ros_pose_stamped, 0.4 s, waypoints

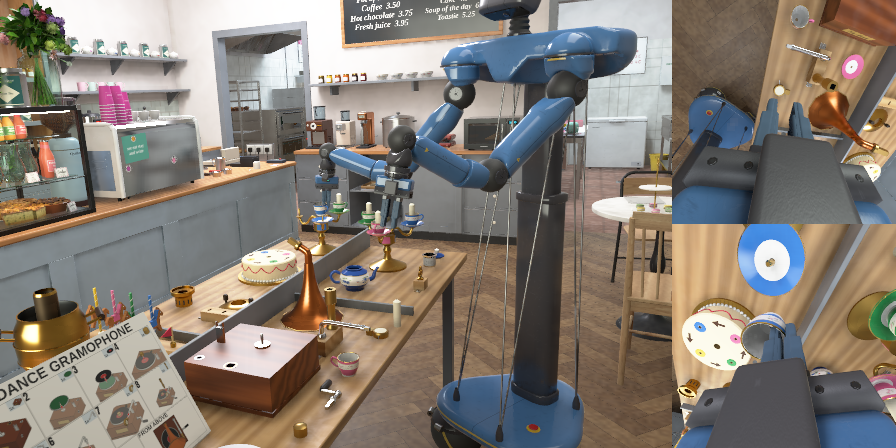R 366 -701 257, 5 -9 -99, -88 48 -9, 7. L 695 109 366, 20 -3 -98, 57 -81 15, 18. Base. Camera 1620 1229 709, -54 -81 -23, -82 57 -5
right_pose: {position: {x: 0.3661, y: -0.7009, z: 0.2570}, orientation: {x: -0.509, y: 0.859, z: -0.051, w: 0.000}}
right_gripper: {position: 0.0066}
left_pose: {position: {x: 0.6945, y: 0.1086, z: 0.3663}, orientation: {x: 0.947, y: 0.305, z: 0.093, w: 0.048}}
left_gripper: {position: 0.0178}
base: {forward: 0.0000, left: 0.0000, turn_left: 0.000}

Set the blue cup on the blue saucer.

right_pose: {position: {x: 0.3110, y: -0.7444, z: 0.2663}, orientation: {x: -0.258, y: 0.964, z: -0.065, w: 0.007}}
right_gripper: {position: 0.0061}
left_pose: {position: {x: 0.6946, y: 0.1086, z: 0.3662}, orientation: {x: 0.947, y: 0.305, z: 0.093, w: 0.048}}
base: {forward: -0.0001, left: 0.0000, turn_left: 0.000}
